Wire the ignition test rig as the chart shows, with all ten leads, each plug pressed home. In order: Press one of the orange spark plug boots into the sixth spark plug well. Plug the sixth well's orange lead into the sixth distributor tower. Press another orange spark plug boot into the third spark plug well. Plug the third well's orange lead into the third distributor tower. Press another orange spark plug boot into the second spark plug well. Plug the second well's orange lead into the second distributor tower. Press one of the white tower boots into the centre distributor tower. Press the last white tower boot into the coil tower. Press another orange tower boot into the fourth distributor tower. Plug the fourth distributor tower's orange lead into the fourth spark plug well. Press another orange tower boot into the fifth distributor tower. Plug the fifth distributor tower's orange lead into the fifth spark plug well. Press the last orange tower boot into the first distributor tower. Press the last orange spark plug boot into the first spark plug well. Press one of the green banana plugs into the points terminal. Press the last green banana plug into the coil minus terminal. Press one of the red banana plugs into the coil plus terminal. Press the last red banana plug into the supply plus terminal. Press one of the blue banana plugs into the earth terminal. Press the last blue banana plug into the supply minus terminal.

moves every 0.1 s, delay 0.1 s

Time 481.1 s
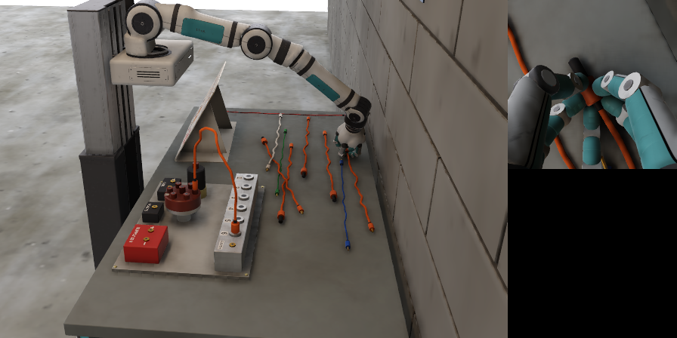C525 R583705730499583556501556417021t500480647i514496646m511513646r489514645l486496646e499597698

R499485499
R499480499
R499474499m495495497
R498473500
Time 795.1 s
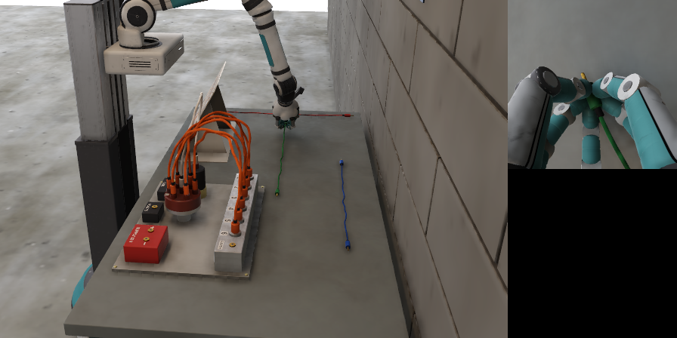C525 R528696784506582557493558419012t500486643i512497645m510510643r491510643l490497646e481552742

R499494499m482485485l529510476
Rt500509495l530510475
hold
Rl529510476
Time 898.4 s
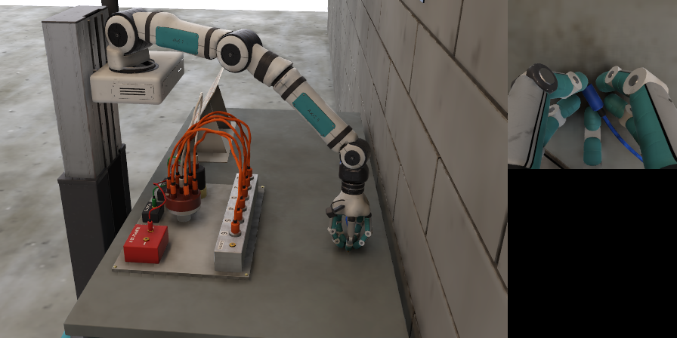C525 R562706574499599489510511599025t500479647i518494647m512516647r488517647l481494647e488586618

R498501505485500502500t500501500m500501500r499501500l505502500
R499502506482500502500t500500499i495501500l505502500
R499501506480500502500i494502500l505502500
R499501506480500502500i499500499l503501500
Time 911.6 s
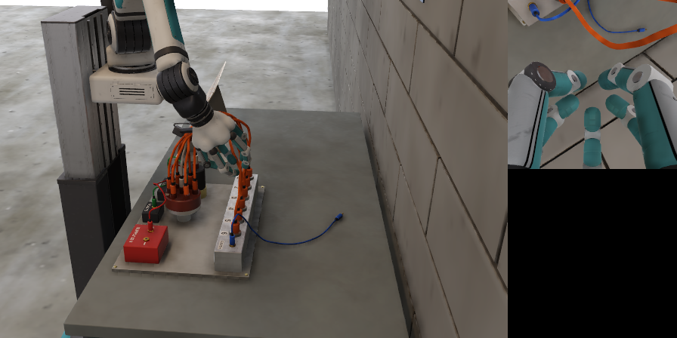C525 R489636550546585525587452502030t500477646i522493647m513518646r487519647l479493646e430514604

R526483524504518505500
R527487525505517504500
R528489525505517504500
R529492526504518505500
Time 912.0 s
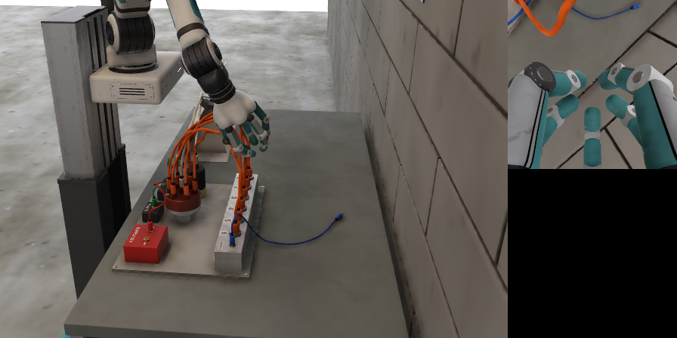C525 R500629560546587518588459476030t500477646i522493647m513518646r487519647l479493646e432508615

R528494526504518505500
R528495526504517505500
R528497526505517505500
R529498526504518505500
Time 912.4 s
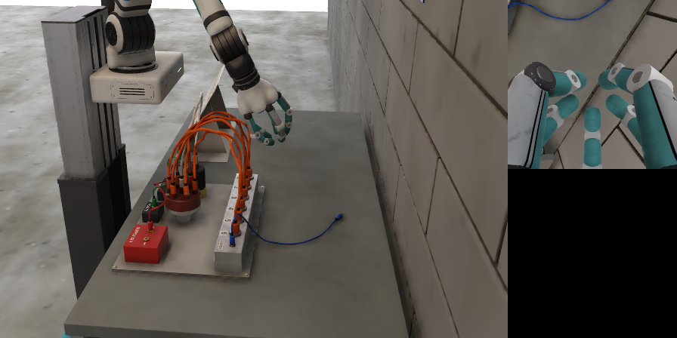C525 R515626572542590511580469448030t500477646i522493647m513518646r487519647l479493646e437505625

R529500526504518504500
R529501526505518504500
R528503525505518505500
R528505525504518505500
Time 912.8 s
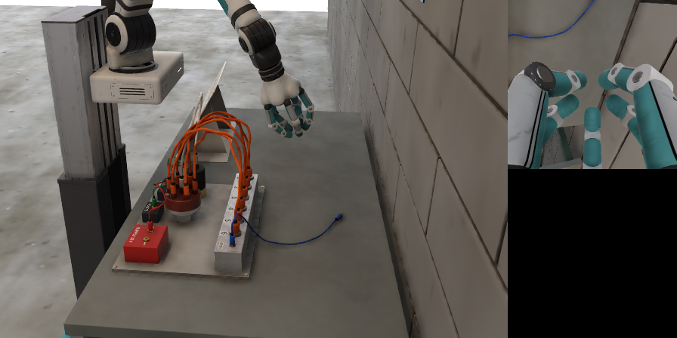C525 R527627583538592506565479427030t500477646i522493647m513518646r487519647l479493646e443505629

R528507525504518505500
R527510524504518505500
R526513523504518504500
R525517522505518504500
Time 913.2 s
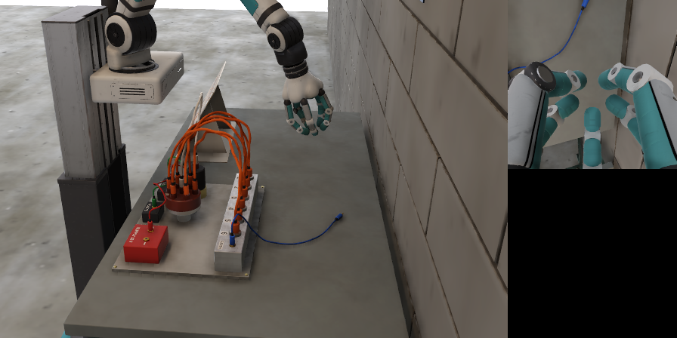C525 R540631593531595502544488411030t500477646i522493647m513518646r487519647l479493646e452509632

R523520521505517505500
R521524519504517505500
R519528517504518504500
R515531514504518504500
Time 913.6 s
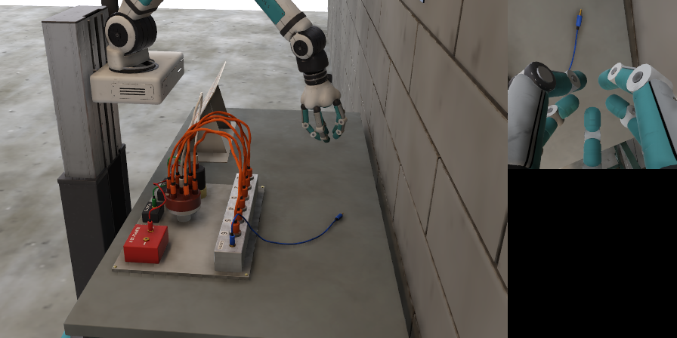C525 R549639601525597501524495403030t500477646i522493647m513518646r487519647l479493646e460515633

R512533511504518505500
R510534509505518505500
R508535507505518504500
R506536506504517504500
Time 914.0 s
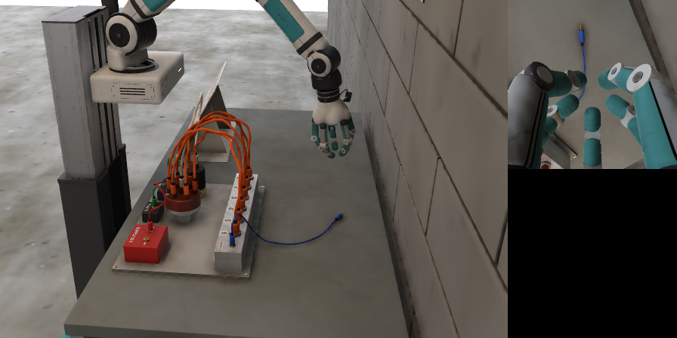C525 R555656607517599502493504400030t500477646i522493647m513518646r487519647l479493646e474528632

R506536506504517505500
R506537506504518505500
R506537506504518504500
R506536505504517504500
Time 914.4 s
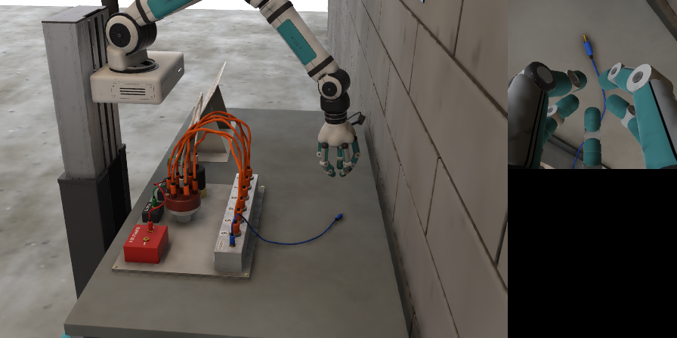C525 R558672609510599505467508406030t500477646i522493647m513518646r487519647l479493646e482541631

R505536504504517504500
R503537503503513503500
R501534502502508502500
R499521500501504501500
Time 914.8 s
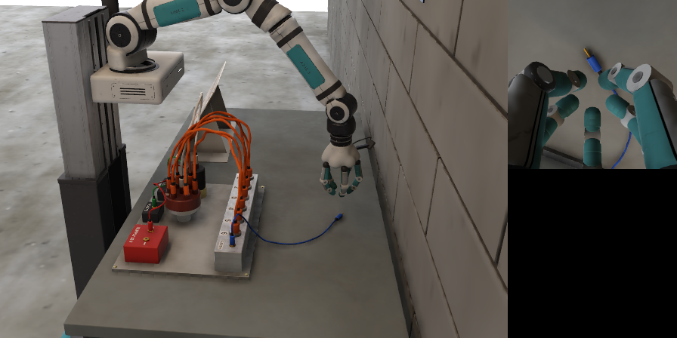C525 R560686611506600508448510415030t500477646i522493647m513518646r487519647l479493646e487553630

hold
hold
hold
hold
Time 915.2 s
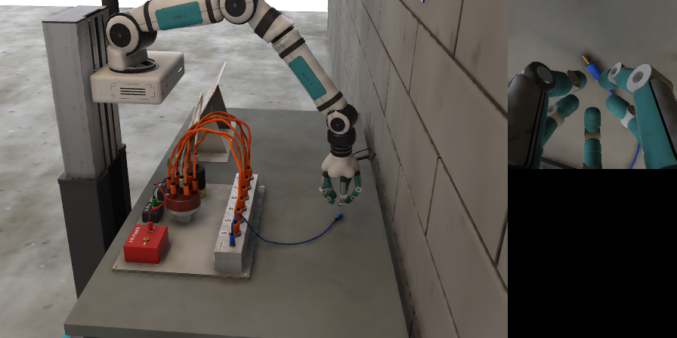C525 R560692611505600508445510417030t500477646i522493647m513518646r487519647l479493646e489557629

hold
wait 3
R500514500500501500500
R501527500
R500529501
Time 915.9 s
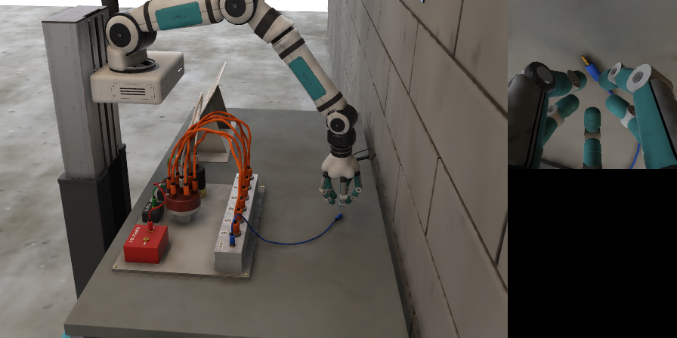C525 R560696611505600508444510418030t500477646i522493647m513518646r487519647l479493646e490563629

R500521501
R499515501
R499510500
R499506500
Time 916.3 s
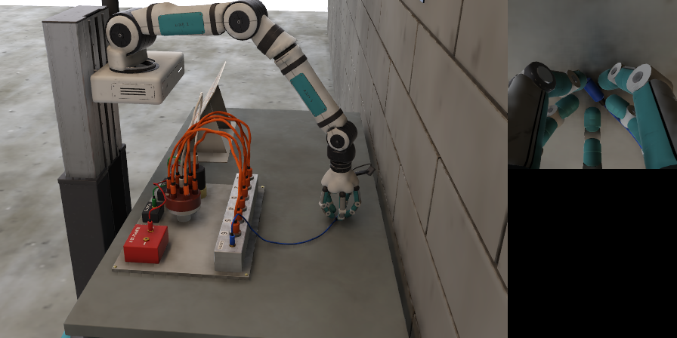C525 R561705612505600508444510418030t500477646i522493647m513518646r487519647l479493646e491569629

R499504500
R499502500
Ri498500500r501498500l501500500
R499502501i495501500m498497500r503496500l504501500
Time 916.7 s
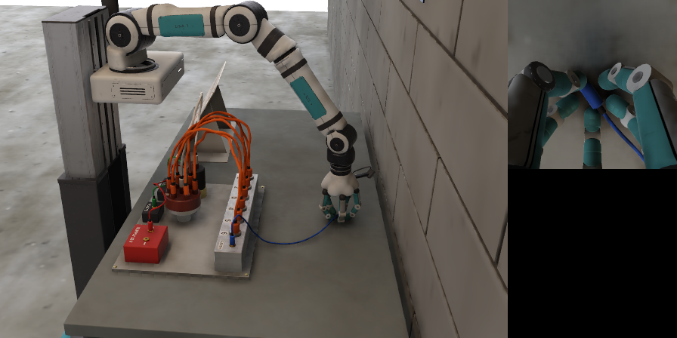C525 R561706612505600508444510418029t500477646i522493647m513518646r487518647l479493646e491570629

R500502501500500499500
R499501500504500497500i495502499m498497500r503496500l505502500
R497501498509500494500i494502500m498497501r500500501l505502500
R496501497513500491500m501501500r499501500l505502500
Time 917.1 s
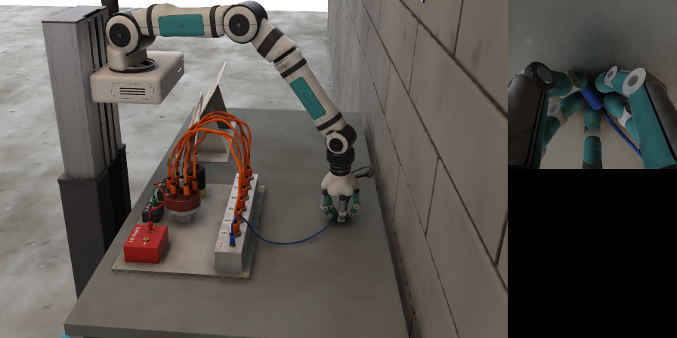C525 R561706612507599511444513418024t500477646i517494647m512516646r489515646l482494647e491570628

R495501496516500489500i495502500l505502500
R495501496517500489500i494502500l505502500
R495501496517500489500i499500500l505502500
R496500496515500489500t500508497i489504493m495495497r505494497l511503493
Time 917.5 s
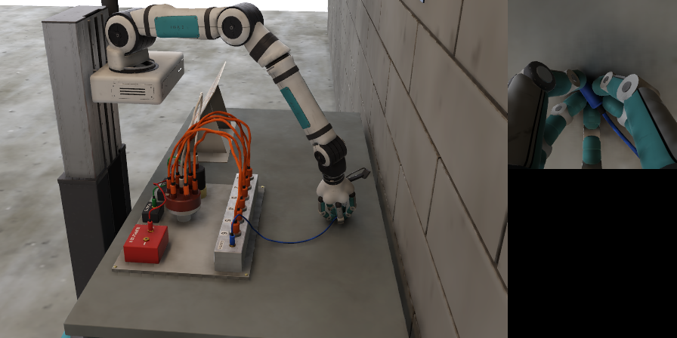C525 R560706611521593531448537423023t500477647i513496648m512514645r490513645l487496648e488570619

R496500496513500490500t500515492i478507484m488486490r511486489l521506484
R497500498508500494500t500520488i471510476m483480483r516479482l528508476
Rt500515491r515481483
R499498501501500499500t500512493i471509477r515483485l528508478
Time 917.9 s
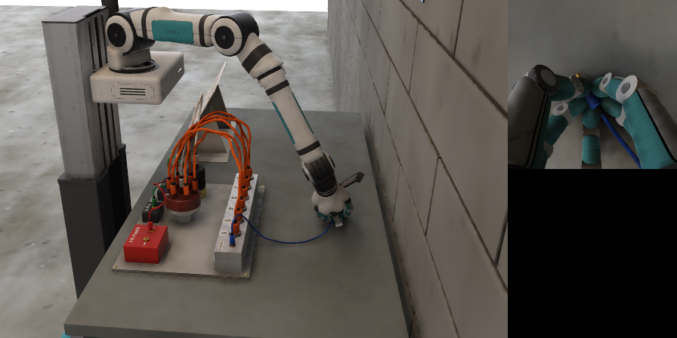C525 R560706610532583546453556432013t500484643i511496646m510511643r491510643l489497646e484574612

Rm485483485l526508480
Ri472509478
R499499500r515484486
hold
R499495500
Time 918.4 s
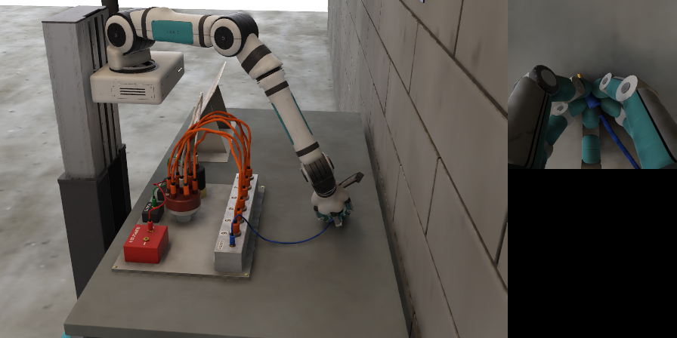C525 R560706610533582547454557432012t500484643i511496646m510510643r491509643l489497646e484575612

R499490500
R499485501
R499481501
R500475500
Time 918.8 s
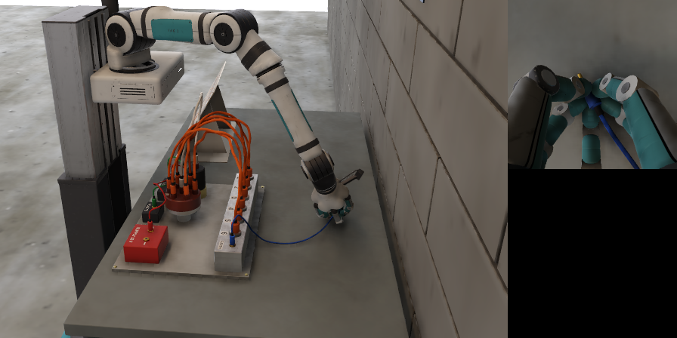C525 R560703610533582547454557432012t500484643i511496646m510510643r491509643l489497646e484571612

R499474500
R499483500
R499494501
R499499501
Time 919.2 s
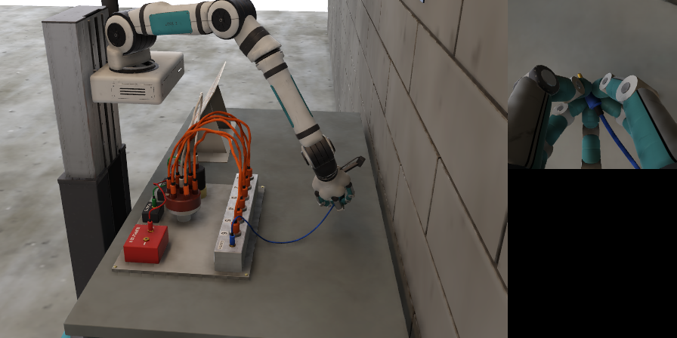C525 R560694610533582547454557432012t500484643i511496646m510510643r491509643l489497646e483564613

Rt500511494i471509477m484484485r516485485l527509479
R499496500
R496483498499498499500
R493467495497495498500i472509478
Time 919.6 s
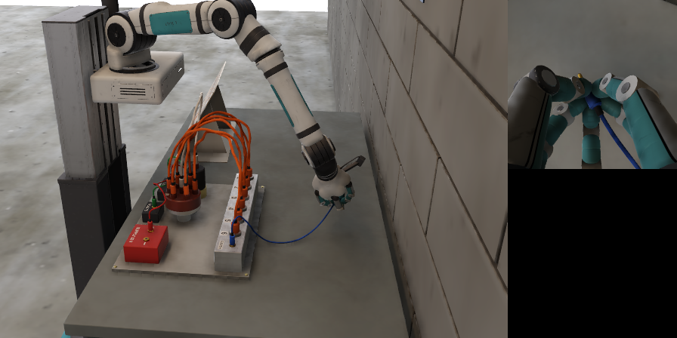C525 R560693610533582547454557432012t500485643i511496646m510510643r492509643l489497646e483563613

R487456489495491496500m483484485
R480453485493488494500i472509477
R477453482492487494500t500510494i471509477
R476454482492486494500
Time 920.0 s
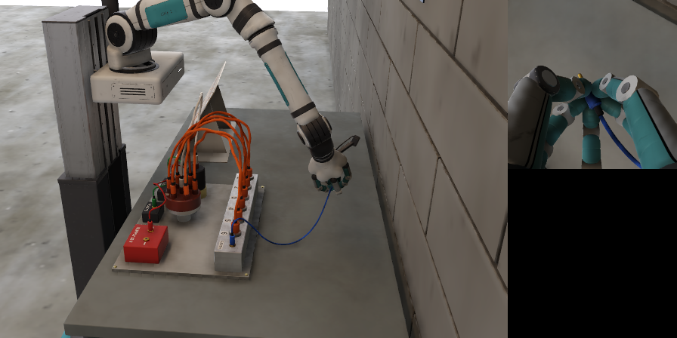C525 R555677605532583545466555423012t500485643i511496646m510510643r492509643l489497646e477548613

R476456479493486494500
R475457477493486494500
R474459473492486494500
R474462469492486493500
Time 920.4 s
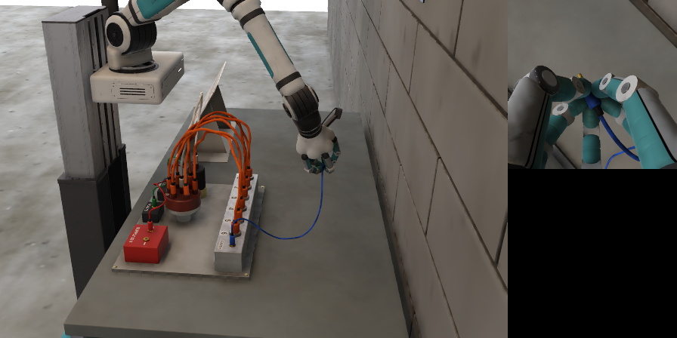C525 R543656595532585541490546412012t500485643i511496646m510510643r492509643l489497646e464529613

R474467465492486493500m483484484r516485485
R475470463492486494500
R475473461492486494500
R475476458492486494500i471510476l526509479
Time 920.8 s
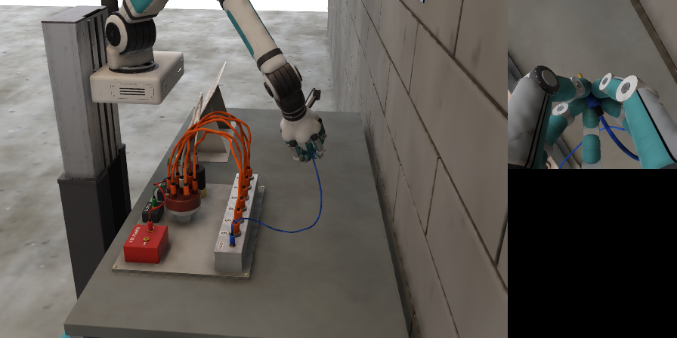C525 R532642579533587537513535407012t500485643i511496646m509510643r492509643l489497646e454522610

R475479456492487494500r517485485
R475481456492487494500
R474483456492486493500
R472485457492486493500l527509478
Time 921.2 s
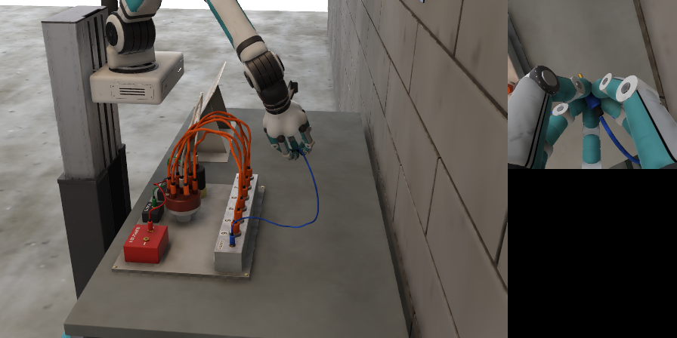C525 R523634562534588534532523408012t500485643i511497646m509510643r492509643l489497646e449521606

R468486459492487494500
R464486463492487494500
R459487467492487493500t500509495l527509479
R455489472492487493500m482484484
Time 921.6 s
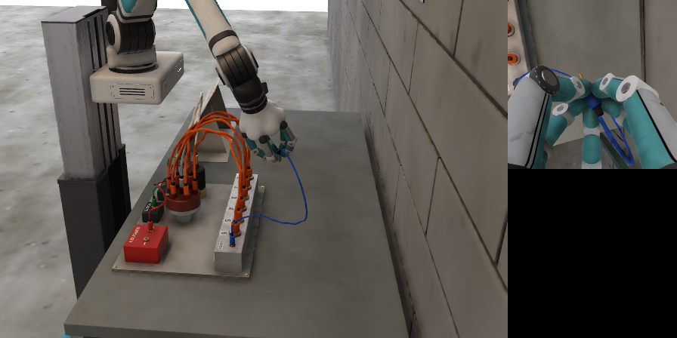C525 R510628544536588531552509415012t500485643i511497646m509510643r492509643l489497646e442522601

R451492479492487494500
R449494486491486494500
R447496493491486494500
R446499498492487493500
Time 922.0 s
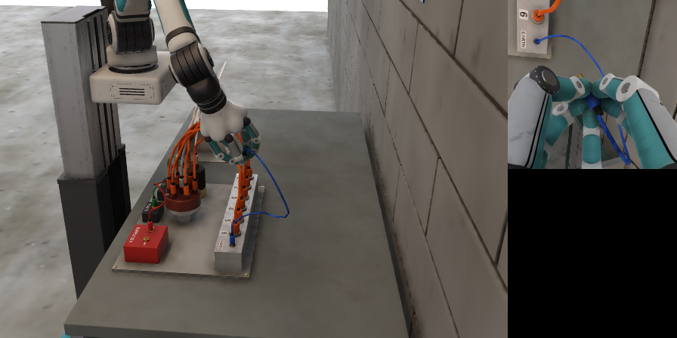C525 R487625533540588527570490429012t500485643i511497646m509510643r492509643l489497646e429518599

R446504503492487493500
R446509506492486494500
R448515509492486494500
R452521511492486494500i470510475
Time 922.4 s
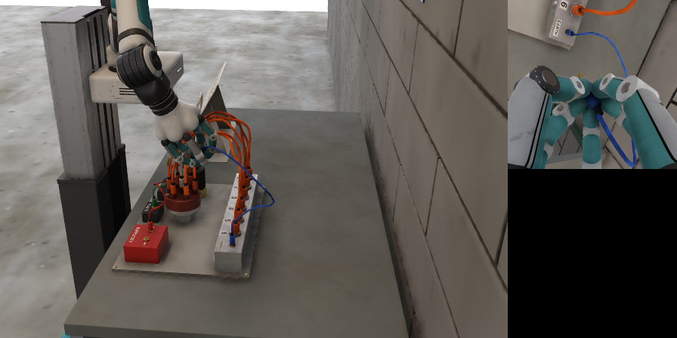C525 R464627534543586525581475447012t500485643i511497646m509510643r492509643l489497646e418515600

R456526514492486494500
R460531517492486494500
R464536519492487494500i471510476
R468539520492487494500
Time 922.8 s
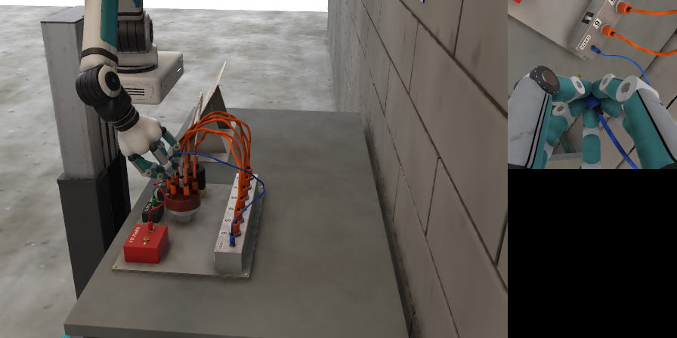C525 R445640540547585524586461468012t500485643i511497646m509510643r492509643l489497646e411516597

R471540520492486494500i470510475
R473542521492486494500
R475543521491487494500r518485485
R478544521492487494500
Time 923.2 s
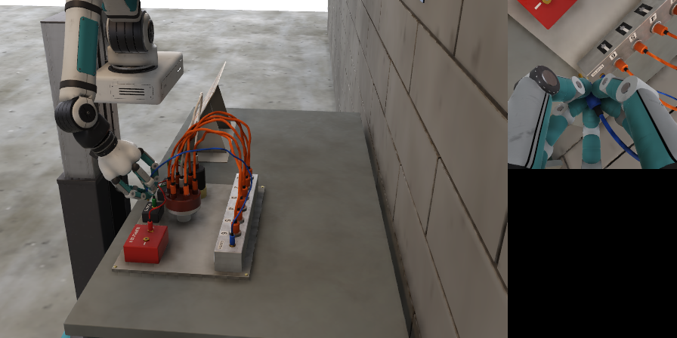C525 R434656547550583524586451487012t500485643i511497646m509510643r492509643l489497646e405522592

R485544519492487494500
R492543516493489495500t500508495l527509478
R500535512496493498500
R506525508
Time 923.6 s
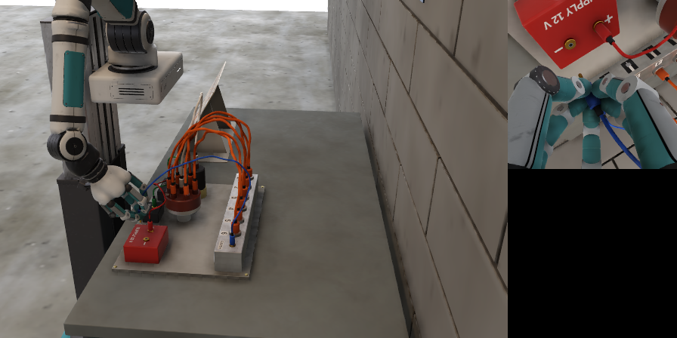C525 R427677555554581525581443510012t500485643i511497646m509510643r492509643l489497646e399535582

R506513504499500500500
hold
Rm482484483
hold
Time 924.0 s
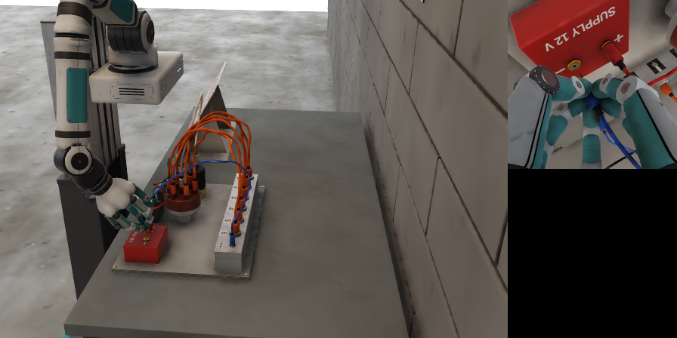C525 R429682557554581525581443512012t500484643i511497646m509510643r492509643l489497646e399538580

Rt499508496
Rl527509479
R501499501
R502500501
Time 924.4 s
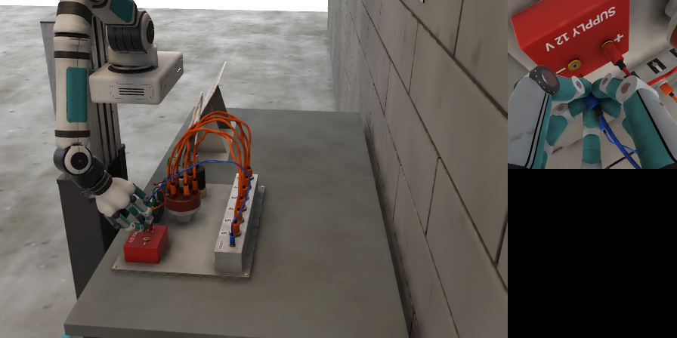C525 R429682557554581525581443511012t500484644i511496646m509510643r492509643l489497646e399538581

hold
hold
R500499501
Rl527510478
R500501501499498499500
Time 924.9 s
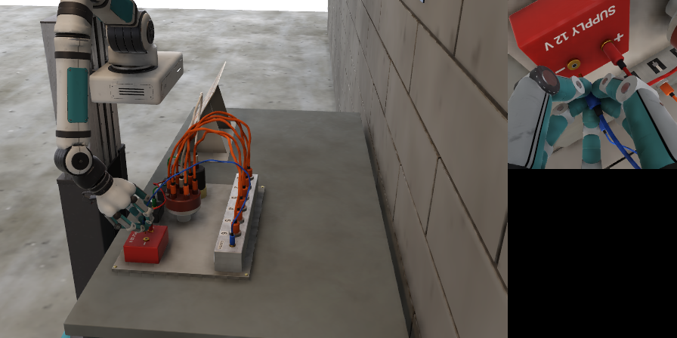C525 R429682557554581525581443511012t500484644i511496646m509510643r492509643l489497646e400538581

R500505502496494497500
R500507502496493496500m481484483r518485484
R500506501498496498500
R500505501
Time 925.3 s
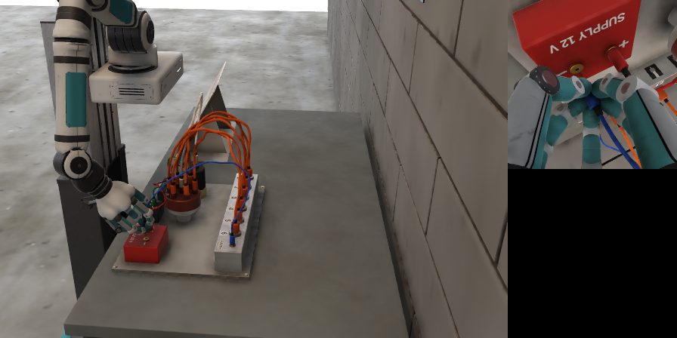C525 R429684557555580525578440519012t500484644i511497646m509510643r492509643l489497646e399540579

R501504501
R501503501t499508496i470510474
R500503501t499508496
R500504501t499508496i470510475
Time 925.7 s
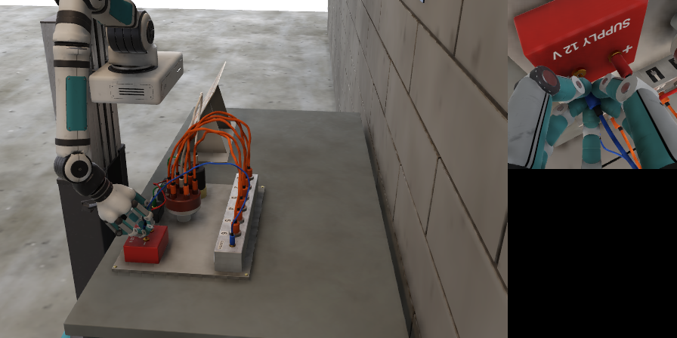C525 R429686557555580525578440520012t500484644i511497646m509510643r492509643l489497646e399542578

R501505501t499507496l526509479
R501507502t499507496
R501508502t499507496l527509479
R501507502t499507496
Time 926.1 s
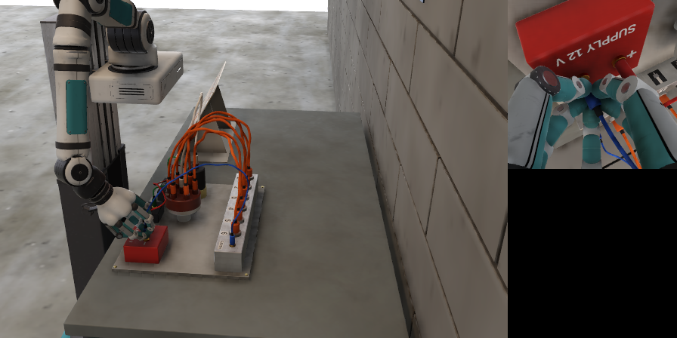C525 R429689557555580525578440520012t500485644i511497646m509511643r492510643l489498646e399544577

R501509502t499507496
R502509502t499506497
Rt499506497l526508480
Rt500511492i473508479m487483486r514482485l527506479
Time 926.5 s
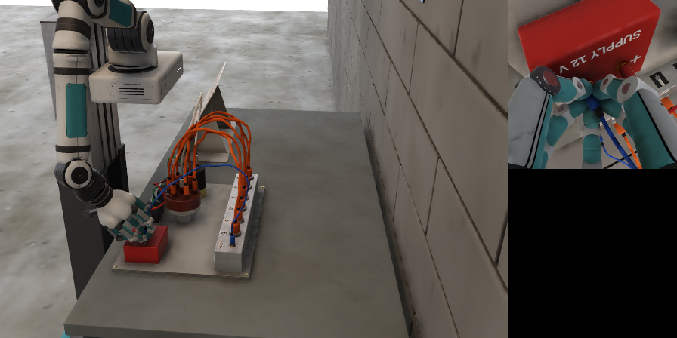C525 R429690557555580525578440520011t500486642i511498646m509510643r492510643l489498645e399545577

hold
Rm486483486
R501503502t500506497i485504491m492491494r507491493l514504491
R500499502t500500501i499500500m499500500r500500501l500500501
R500498502t500499501i501500500m500501500r500501500
Rt500499500l500500499
R499496501t500499499i500500499m500500499r500500499l500500498
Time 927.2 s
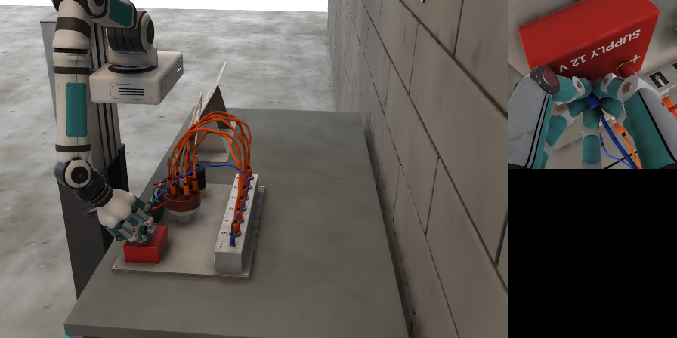C525 R429690557555580525578440520015t500485644i513497647m510512644r490511644l487498647e399545577

R496492499t500499499i500500499m500500499r500500499
R492487497t500498500i502499499m501502499r500501499l499499499
R489483496t500499500r500501499
R486480494m500501500l499500500
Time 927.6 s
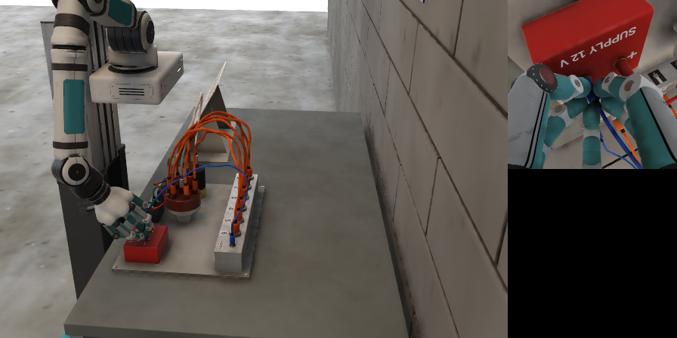C525 R427687556555580525578440520017t500483643i513497646m511513643r490512643l486497645e398542578

R484477493t500499502i504498501m501502502r498503502l496498501
R487480494t500497503i507497501m501503503r497504503l493497501
Rt500496503m501503503r497504503
R500498501t500496502m501503502r498503502l496498501
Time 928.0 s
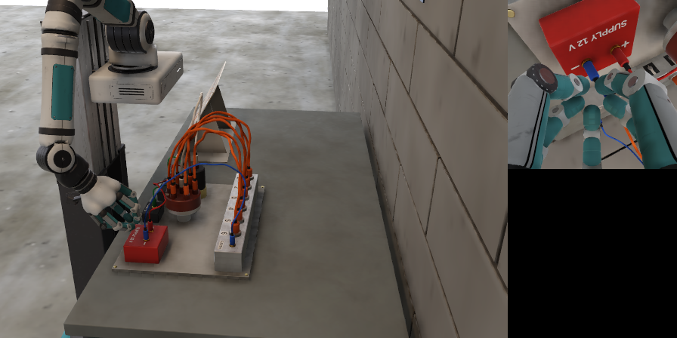C525 R421678553555580525578440520022t500481645i518495646m512515644r489515644l483495646e394537582

Rr499502501
R501499501l499499500
R498492501t500496500i503499500m502503500r498504500l497498500
R494479502499501500500t500493500i506498500m504506500r496506500l493497500
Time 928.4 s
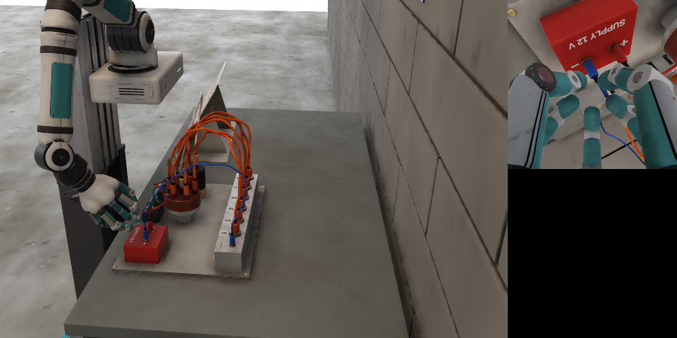C525 R421677553555580525578440520029t500477647i522493646m513518646r487518646l479493647e394536582

R491468509499503500500t500491500i509497500m506508500r494508500l491497500
R490463519498504500500t500493500l492498500
R490462527498505501500
R491462531498506501500
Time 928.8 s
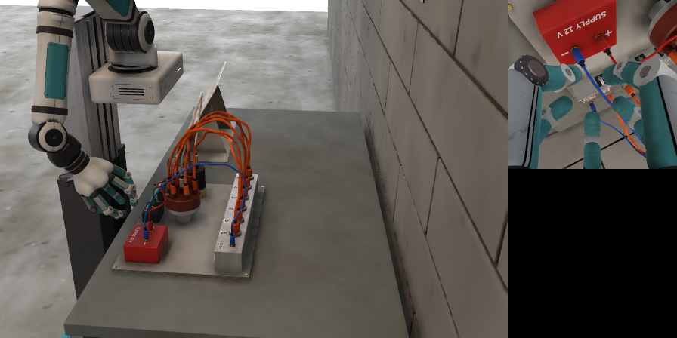C525 R417666557556580522579441518046t500469647i529491646m518525646r482525646l471490646e393526590

R491464530498506501500i501499500
R492467527499505500500r500501500
R494476520500503500500
R498488510500501500500
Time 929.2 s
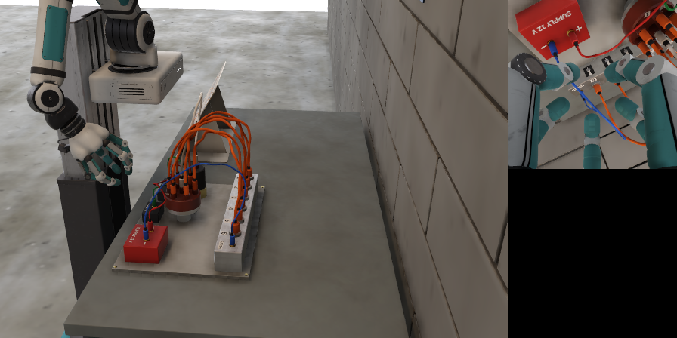C525 R412649570556582514581442512049t500467647i531490646m519527646r481526646l468490647e393508610

hold
hold
hold
hold
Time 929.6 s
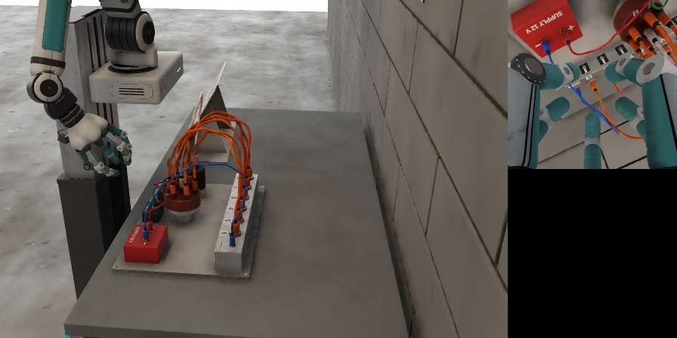C525 R412648571556582513581442512050t500467647i531490646m519527646r481527646l468490647e393508611

hold
hold
hold
hold
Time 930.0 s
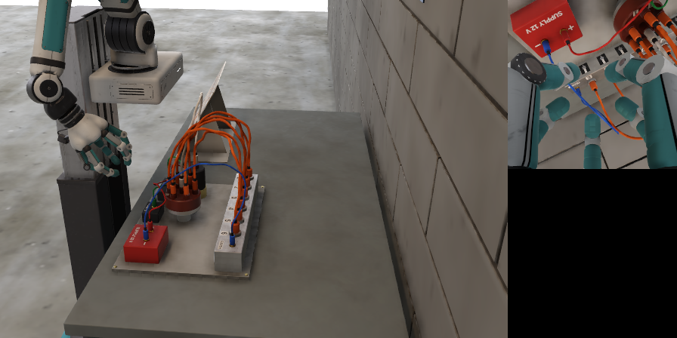C525 R412648571556582514581442512050t500467647i531490646m519527646r481527646l468490647e393508610

hold
hold
hold
hold
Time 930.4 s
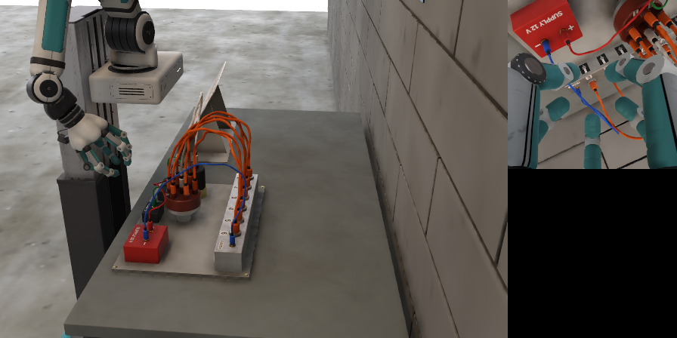C525 R412648571556582514581442512050t500467647i531490646m519527646r481527646l468490647e393508610

done
